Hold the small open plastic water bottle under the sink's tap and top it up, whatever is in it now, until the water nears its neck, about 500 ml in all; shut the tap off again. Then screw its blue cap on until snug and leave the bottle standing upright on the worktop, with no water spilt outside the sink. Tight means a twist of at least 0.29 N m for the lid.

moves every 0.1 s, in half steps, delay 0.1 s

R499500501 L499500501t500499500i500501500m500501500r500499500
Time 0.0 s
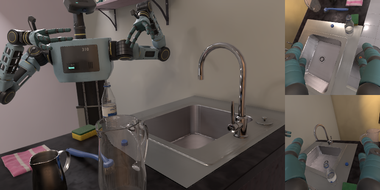C514 R415494493593507463462525411111t519434631i519566631m481566631r481434631e324553529 L497500545485573434419530551112t519566631i519434631m481434631r481566631e527522619

L500498494500498500500t500488500i500512500m500512500r500488500
L502496483500494500500
L507494454500488500500t500489500i500511500m500511500r500489500
L513490425499478501500t500489500i500511500m500511500r500489500
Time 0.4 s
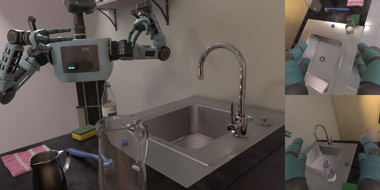C514 R415494493593507463462525411111t519434631i519566631m481566631r481434631e324553529 L497500544485573433419529550099t519557631i519442632m481442632r481558632e527522619

L519486395499470501500t500489500i500511500m500511500r500489500
L524482372499464501500t500489500i500511500m500511500r500489500
L527480358497460503500t500489500i500511500m500511500r500489500
L526480349496460502500t500489500i500511500m500511500r500489500
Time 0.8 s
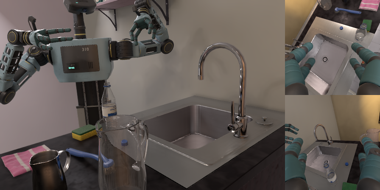C514 R415494493593507463462525411111t519434631i519566631m481566631r481434631e324553529 L501497526496574433411528536072t519543631i519455631m481455631r481545631e532510613

L526484355496460502500t500489500i500511500m500511500r500489500e538430374
L527488369496462502500t500488500i500511500m500511500r500489500e530452372
L530492380494462503500t500488500i500512500m500512500r500488500e506438412
L539500380494460503500t500489500i500512500m500512500r500488500e483414443
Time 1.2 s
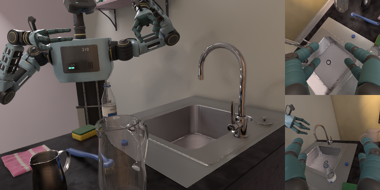C514 R415494493593507463462525411111t519434631i519566631m481566631r481434631e324553529 L506495503510574434405527516046t519529632i519467632m481467632r481533632e539497593

L550508374494456503500t500494500i500511500m500511500r500489500
L562520372496452502500t500496499i500506499m500506499r500494499
L574534375496450502500t500497499i500504499m500504499r500496499
L588548385496450502500t500499500
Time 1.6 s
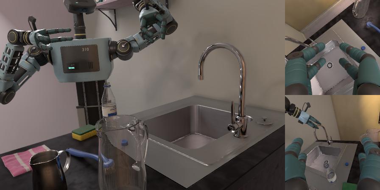C514 R415494493593507463462525411111t519434631i519566631m481566631r481434631e324553529 L516497483525574438404525491027t519521631i519478631m481478631r481522631e535481584

L599562401494452500500
L606572422494452500500i500501500m500501500r500499500
L611580437494454500500
L614586451497454500500
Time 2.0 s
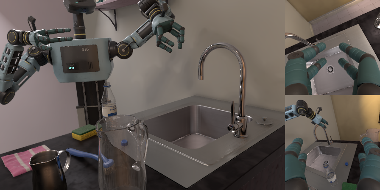C514 R415494493593507463462525411111t519434631i519566631m481566631r481434631e324553529 L532507467541574446410524464025t519520631i519479631m481479631r481521631e530473572

L618590459497456500500
R497498503 L616594464497458500500
L618596465497458500500
L614598467497460500500
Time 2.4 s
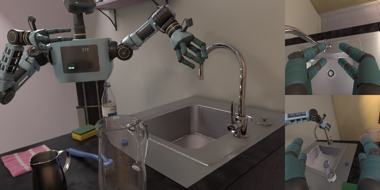C514 R415494493593507463462525411111t519434631i519566631m481566631r481434631e324553529 L551523459551574457421522443024t519520631i519480631m481480631r481520631e529474561

L608602470497462500500
L587606475497472500500
L566606479499480499500
L542588487499490499500
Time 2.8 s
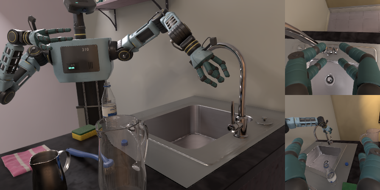C514 R415494493593507463462525411111t519434631i519566631m481566631r481434631e324553529 L568540454558575468433521429024t519520631i519480631m481480631r481520631e527479547

L522564494
L510536498
hold
hold
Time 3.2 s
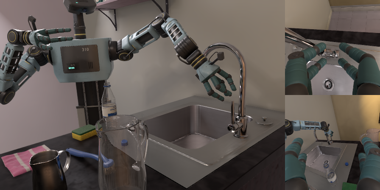C514 R415494493593507463462525411111t519434631i519566631m481566631r481434631e324553529 L573550452559574469436521427024t519520631i519480631m481480631r481520631e527485541

hold
hold
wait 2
L496496504
L495494506
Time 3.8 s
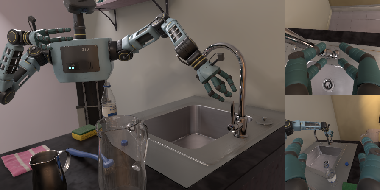C514 R415494493593507463462525411111t519434631i519566631m481566631r481434631e324553529 L573551452559574469435521427024t519520631i519480631m481480631r481520631e527485541

hold
hold
L497498503
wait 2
L500504503t500497500i500502500m500502500r500498500
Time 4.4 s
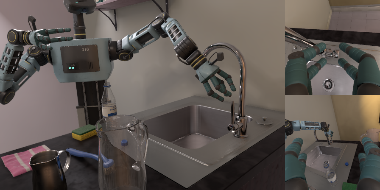C514 R415494493593507463462525411111t519434631i519566631m481566631r481434631e324553529 L573551453559574469435521427024t519520631i519480631m481480631r481520631e527485541

L503514500t500492497i500510497m500510497r500490497
L507530498t500496499i500504499m500504499r500496499
L513542495t500492497i500512496m500512496r500488496
L515550495t500503502i500497502m500497502r500503502
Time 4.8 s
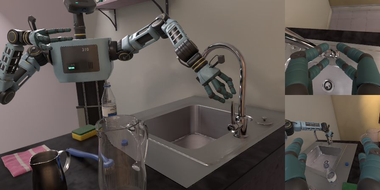C514 R415494493593507463462525411111t519434631i519566631m481566631r481434631e324553529 L573553452559574469435521427013t519515630i519485629m481485629r481515629e527486540

L515552495i500496502m500496502r500504502
L511544497t500505502
L508532497
L503518500500500500500
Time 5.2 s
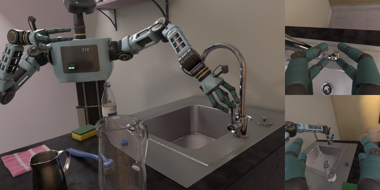C514 R415494493593507463462525411111t519434631i519566631m481566631r481434631e324553529 L576562451559574470436521427018t519517631i519483631m481483631r481517631e526490537

hold
hold
Lt500494500i500505500m500505500r500495500
hold
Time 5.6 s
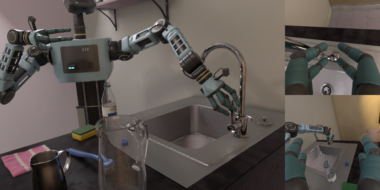C514 R415494493593507463462525411111t519434631i519566631m481566631r481434631e324553529 L577564451559575470436521427019t519518631i519483631m481483631r481517631e526492536

Lt500494500i500505500m500505500r500495500
Lt500494500i500505500m500505500r500495500
Lt500494500i500505500m500505500r500495500
Lt500494500i500505500m500505500r500495500
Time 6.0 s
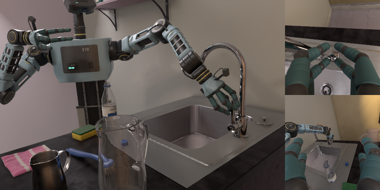C514 R415494493593507463462525411111t519434631i519566631m481566631r481434631e324553529 L577564451559575470436521427005t519510631i519488631m481488631r481512631e526492536

Lt500495500i500505500m500505500r500495500
Li500505500m500505500r500495500
Lt500495497i500507497m500506497r500494497
L490496510t500492496i500512495m500511495r500489495
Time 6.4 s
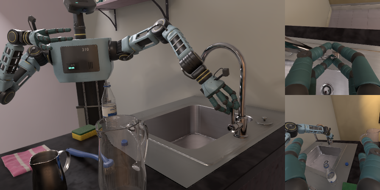C514 R415494493593507463462525411111t519434631i519566631m481566631r481434631e324553529 L577564451559575470436521427000t519506632i519492632m481493631r481507631e526492536

L485496519t500496498i500506497m500505498r500495498
L474498531t500495498m500505498r500495498
L467498538t500491496i500514493m500512494r500488494
L466500542t500480488i500530480m500529481r500471481
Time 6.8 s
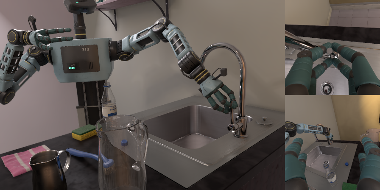C514 R416494493593507463462525411111t519434631i519566631m481566631r481434631e324553529 L576564452559574470435521427000t519504631i519492631m481494631r481506631e527490537

L470502538t500471479i500542464m500540465r500460465e512490525
L475502529t500470477i500542462m500541463r500459463
L481500523t499471478m500540464r500460464
L485498516
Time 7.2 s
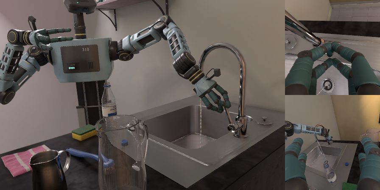C514 R416494493593507463462525411111t519434631i519566631m481566631r481434631e324553529 L571565457559574469435521427000t519503630i519494631m481495630r481505630e528487542

Lt499472479
hold
hold
hold
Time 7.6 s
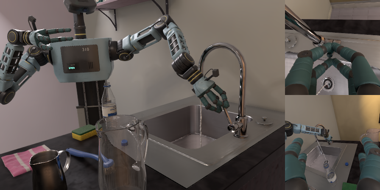C514 R416494493593507463462525411111t519434631i519566631m481566631r481434631e324553529 L570565459559575470435521427000t519503630i519494631m481495630r481505630e529487543

L499492501t499474481i500539466m500537468r500463468
L501486496t499488491i500524483m500522484r500478484
L499474499t499508499i500499497m500497498r500503498
L490460505t500517501i500487500m500485501r500515501
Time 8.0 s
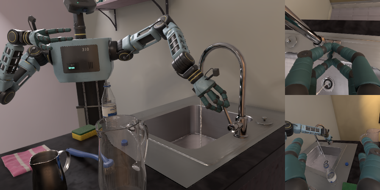C514 R415494493593507463462525411111t519434631i519566631m481566631r481434631e324553529 L571564458559575470436522427000t519504630i519494631m481495630r481505630e529487543

L472442521497506500500i500486501
L453428535496514502500t500508502i500491502m500491502r500509502
L430434552490530505500t500513501i500485501m500485501r500515501
L411450562485546508500t500523500i500476500m500476500r500524500
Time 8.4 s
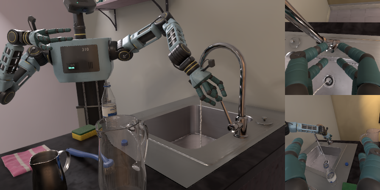C514 R415494493593507463462525411111t519434631i519566631m481566631r481434631e324553529 L566555461558574466432520429020t519518631i519483631m481483631r481517631e530483548

L397470566482558510500t500531500i500468500m500468500r500532500e531500639
L390482562481564512500e511488628
L387490562481566512500e490472614
L389490563481566512500e476462604
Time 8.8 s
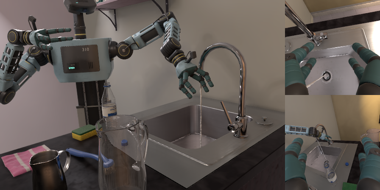C514 R415494494593507463463525411111t519434631i519566631m481566631r481434631e324553529 L550550471539572443413510453079t519548631i519454631m481454632r481546632e535481571

L390490564481566512500i500497500e468460593
L393488567479566513500t500501500m500498500e459454579
L395488566479566513500m500499500r500501500e448446558
L395488566479566513500e442438536
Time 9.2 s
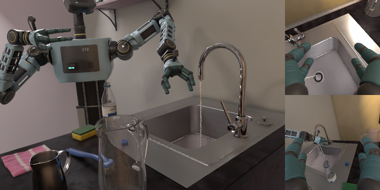C514 R415494493593507463463525411111t519434631i519566631m481566631r481434631e324553529 L534548479514567427402502483085t519551631i519449631m481450631r481550631e531475587

L393488564481566512500e442438515
L394490563481566512500e452448504
L393490561481566512500e470472505
L394490563479568513500e489494509
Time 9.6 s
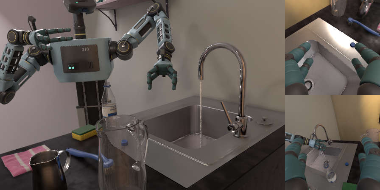C514 R415494493593507463462525411111t519434631i519566631m481566631r481434631e324553529 L515546490478556420403496523086t519551631i519449631m481449631r481551631e522467592

L394488563479568513500e502504507
L396488561481568512500e508508500
L394490560481568512500
L393492559481568512500
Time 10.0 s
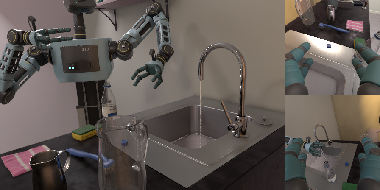C514 R415494493593507463462525411111t519434631i519566631m481566631r481434631e324553529 L497544500447545428418495557086t519551631i519449631m481449631r481551631e521466594

L389506555481566512500e533524462
L388524546482562510500
L402550529486548509500
L421568511490532507500e564576431
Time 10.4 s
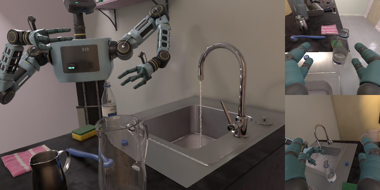C514 R415494493593507463462525411111t519434631i519566631m481566631r481434631e324553529 L479546508422534448444498583086t519551631i519449631m481449631r481551631e526470590

L446566499
L466552495
L482530499
L490514502
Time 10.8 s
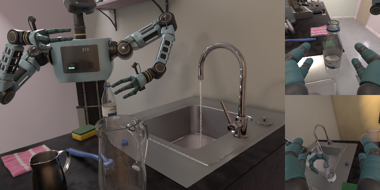C514 R415494493593507463462525411111t519434631i519566631m481566631r481434631e324553528 L470555508416530455452500588086t519551631i519449631m481449631r481551631e535481581

hold
hold
hold
hold
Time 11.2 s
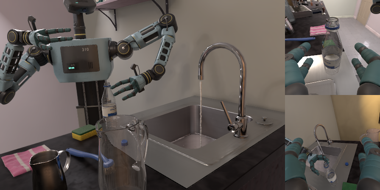C514 R415494493593507463462525411111t519434631i519566631m481566631r481434631e324553528 L469557508416531455452500588086t519551631i519449631m481449631r481551631e536483580

hold
hold
L501500501
hold
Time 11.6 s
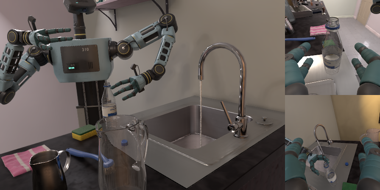C514 R415494493593507463462525411111t519434631i519566631m481566631r481434631e324553528 L470557508416531455452500588086t519551631i519449631m481449631r481551631e536483580

hold
hold
hold
L492508500t500496500i500504500m500504500r500496500
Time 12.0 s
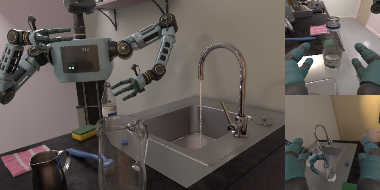C514 R415494493593507463462525411111t519434631i519566631m481566631r481434631e324553528 L470557508416531455452500588086t519551631i519449631m481449631r481551631e536483580

L484520496
L474542490t500496500i500504500m500504500r500496500e522548468
L467560486t500497500i500505500m500505500r500495500e527570462
L458566480500500497500i500502500m500501500r500498500
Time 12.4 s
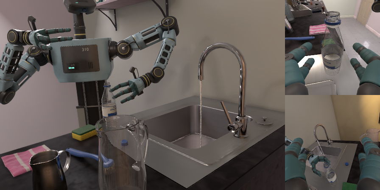C514 R415494493593507463462525411111t519434631i519566631m481566631r481434631e324553528 L467561506416530455453500588079t519547631i519452631m481453631r481547631e538487578

L454560479t500495500i500507500m500507500r500493500
L457544482t500500499i500499500m500499500r500501500
L464528486t500501500i500499500m500499500r500501500
L476514491
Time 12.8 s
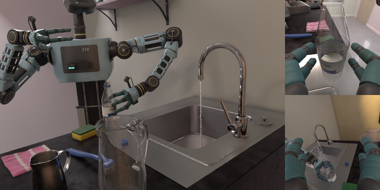C514 R415494493593507463462525411111t519434631i519566631m481566631r481434631e324553528 L460571503416531455453500588072t519544631i519456631m481456631r481544631e542501572

L487506496
hold
Lt500495500i500504500m500504500r500495500
hold
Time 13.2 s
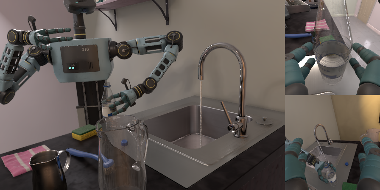C514 R415494493593507463462525411111t519434631i519566631m481566631r481434631e324553529 L458572502416531455453500588076t519546631i519454631m481454631r481545631e543506572

Li500504500m500504500
Lt500495500i500504500m500504500r500495500
Lt500495500i500505500m500505500r500495500
Lt500495500r500495500
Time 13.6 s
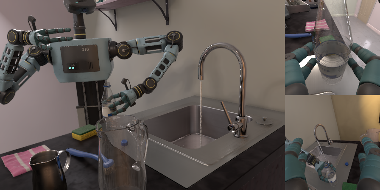C514 R415494493593507463462525411111t519434631i519566631m481566631r481434631e324553529 L458572502416531455453500588065t519540631i519459631m481459631r481540631e543506572

Lt500495500i500505500m500505500r500495500
Lt500495500i500505500m500500499r500500499
Lt500499500i500505500r500501500
Lt500498500m500505500r500495500
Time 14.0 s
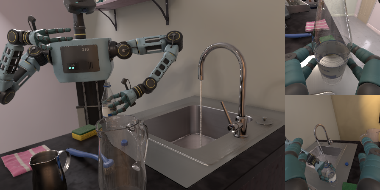C514 R415494493593507463462525411111t519434631i519566631m481566631r481434631e324553529 L458572502416531455453500588057t519535631i519463631m481460631r481538631e543506572

Lt500493499i500511498m500513499r500487499
Lt500487498i500518497m500520498r500480497
Li500519496m500520497r500480496
L499490501t500488498i500518497
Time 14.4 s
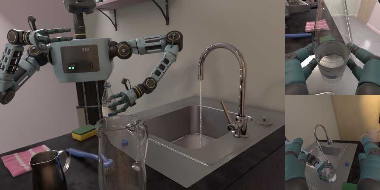C514 R415494493593507463462525411111t519434631i519566631m481566631r481434631e324553529 L458572502416531455453500588053t519534631i519464631m481463631r481536631e543506572

L499478501e496474493
L499466501i500518497e494458495
L497462503e493454496
L497470503
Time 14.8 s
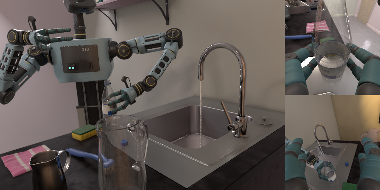C514 R415494493593507463462525411111t519434631i519566631m481566631r481434631e324553529 L458569502416532455453500588053t519533631i519465631m481463631r481535631e542503571

hold
hold
L500496503
hold
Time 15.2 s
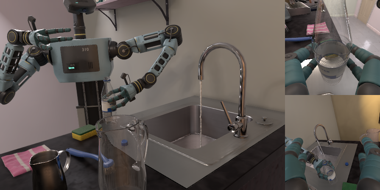C514 R415494493593507463462525411111t519434631i519566631m481566631r481434631e324553528 L458566502416532455453500588053t519533631i519465631m481463631r481535631e541498571

hold
L509498503500496500500
L523498502500490500500
L548496501500478500500
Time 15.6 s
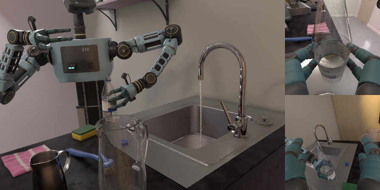C514 R415494493593507463462525411111t519434631i519566631m481566631r481434631e324553528 L459566502417531454452500588053t519533631i519465631m481463631r481535631e541498571

L575496502500468500500
L602494502500454500500
L623494500500446500500
L637494500500438500500
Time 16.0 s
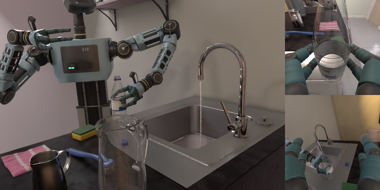C514 R415494493593507463463525411111t519434631i519566631m481566631r481434631e324553529 L472565501427531440436500577053t519533631i519465631m481463631r481535631e540492576

L643496500500436500500
L646500502500434500500
L646506505499434499500
L645516512500434497500
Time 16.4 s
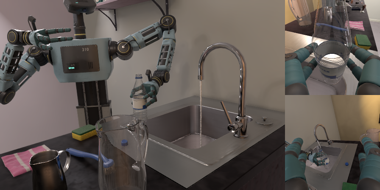C514 R415494493593507463463525411111t519434631i519566631m481566631r481434631e324553529 L493565500448531420416499554053t519533631i519465631m481463631r481535631e536484585

L642524518501434499500
L640534527501434499500
L635542531501434499500
L633550534501434499500
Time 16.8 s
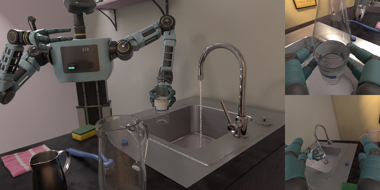C514 R415494493593507463462525411111t519434631i519566631m481566631r481434631e324553528 L520569503485532406401499516053t519533631i519465631m481463631r481535631e535484590

L630552531501436499500
L629548514501444499500
L624538493501456499500
L614524469500470500500
